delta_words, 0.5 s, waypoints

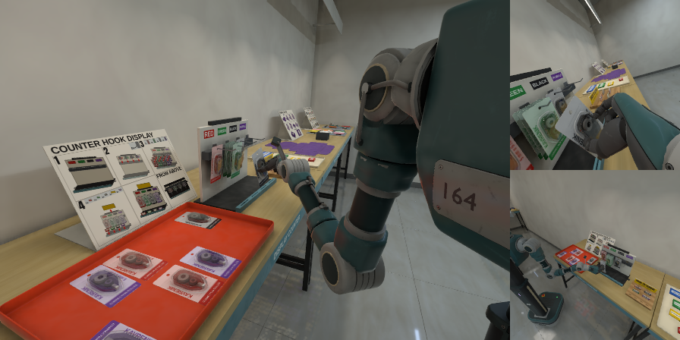R 41 258 922, -68 43 59, 54 -25 80, 23, tips 15 21 124, 16 72 125, 7 45 63, -10 42 56, -22 42 51. Base. Camera 400, 1 28 96, 100 -2 0

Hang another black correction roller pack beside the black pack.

R right 4 up 26 away 100 tipnear 7 ccw 10 tipleft 18 close 15t503520495i502480495m500500500r499501499l501499501 B500500500
